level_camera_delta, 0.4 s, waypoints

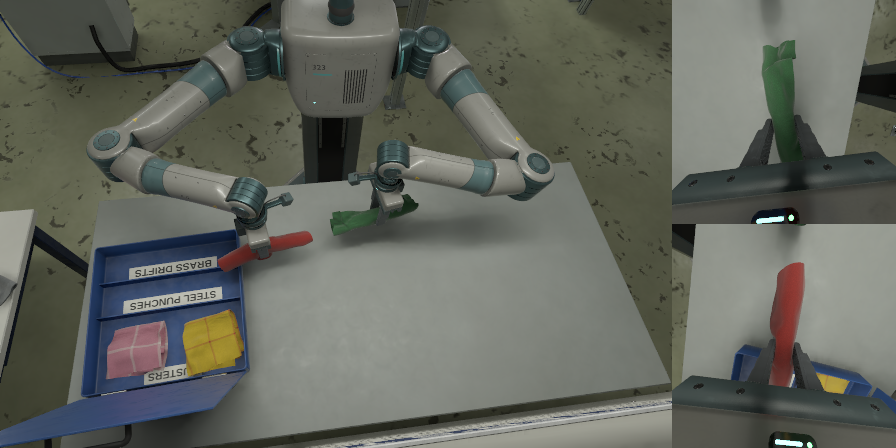R -159 1013 441, 0 100 0, 29 0 -96, 31. L 154 1013 548, 0 100 0, -29 0 96, 39. Base. Camera 2045, 3 89 45, 100 -4 0

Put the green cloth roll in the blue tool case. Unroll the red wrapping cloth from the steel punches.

R500499500500500500494 L500498500500500500494 B506483497
